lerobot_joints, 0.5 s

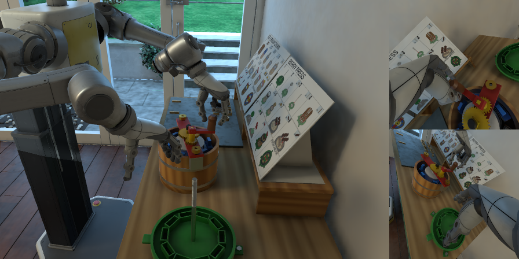R joints -11 90 12 131 98 -55 -11, 461 -409 1056, 0 0 -100, 68 73 0, 104, tips 9 -10 133, 25 112 135, 6 113 135, -11 113 131. L joints 73 15 -66 106 38 -97 82, 589 -146 1050, -2 -1 -100, -98 21 2, 21, tips 14 -24 134, 17 -77 135, 7 -46 77, -11 -45 68. Torso joints 772. Base. Camera 637 -931 1463, -11 86 -50, 99 14 2
{"right_j1.pos": -11.0, "right_j2.pos": 89.6, "right_j3.pos": 12.3, "right_j4.pos": 131.2, "right_j5.pos": 97.6, "right_j6.pos": -54.8, "right_j7.pos": -11.0, "right_grip.pos": 100, "right_thumb_x.pos": 8.7, "right_thumb_y.pos": -10.1, "right_thumb_z.pos": 133.0, "right_index_x.pos": 24.9, "right_index_y.pos": 112.3, "right_index_z.pos": 134.9, "right_middle_x.pos": 6.5, "right_middle_y.pos": 112.7, "right_middle_z.pos": 135.3, "right_ring_x.pos": -11.4, "right_ring_y.pos": 113.2, "right_ring_z.pos": 131.3, "left_j1.pos": 72.5, "left_j2.pos": 15.3, "left_j3.pos": -65.7, "left_j4.pos": 105.7, "left_j5.pos": 38.4, "left_j6.pos": -96.6, "left_j7.pos": 82.1, "left_grip.pos": 20, "left_thumb_x.pos": 14.3, "left_thumb_y.pos": -24.5, "left_thumb_z.pos": 133.8, "left_index_x.pos": 16.6, "left_index_y.pos": -76.8, "left_index_z.pos": 135.1, "left_middle_x.pos": 6.9, "left_middle_y.pos": -46.5, "left_middle_z.pos": 77.2, "left_ring_x.pos": -10.6, "left_ring_y.pos": -45.1, "left_ring_z.pos": 67.6, "t1.pos": 772.2, "forward.pos": 0.0, "left.pos": 0.0, "turn_left.pos": 0.0}

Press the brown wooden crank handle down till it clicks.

{"right_j1.pos": -11.0, "right_j2.pos": 89.6, "right_j3.pos": 12.3, "right_j4.pos": 131.2, "right_j5.pos": 97.6, "right_j6.pos": -54.8, "right_j7.pos": -11.0, "right_grip.pos": 100, "right_thumb_x.pos": 8.8, "right_thumb_y.pos": -9.9, "right_thumb_z.pos": 133.1, "right_index_x.pos": 24.9, "right_index_y.pos": 112.2, "right_index_z.pos": 134.9, "right_middle_x.pos": 6.5, "right_middle_y.pos": 112.7, "right_middle_z.pos": 135.4, "right_ring_x.pos": -11.4, "right_ring_y.pos": 113.0, "right_ring_z.pos": 131.4, "left_j1.pos": 73.8, "left_j2.pos": 15.5, "left_j3.pos": -64.1, "left_j4.pos": 106.5, "left_j5.pos": 39.7, "left_j6.pos": -98.1, "left_j7.pos": 81.9, "left_grip.pos": 20, "left_thumb_x.pos": 14.2, "left_thumb_y.pos": -24.2, "left_thumb_z.pos": 133.8, "left_index_x.pos": 16.6, "left_index_y.pos": -76.8, "left_index_z.pos": 135.0, "left_middle_x.pos": 6.7, "left_middle_y.pos": -46.6, "left_middle_z.pos": 79.9, "left_ring_x.pos": -10.6, "left_ring_y.pos": -43.4, "left_ring_z.pos": 71.6, "t1.pos": 772.3, "forward.pos": 0.1, "left.pos": 0.0, "turn_left.pos": 0.0}
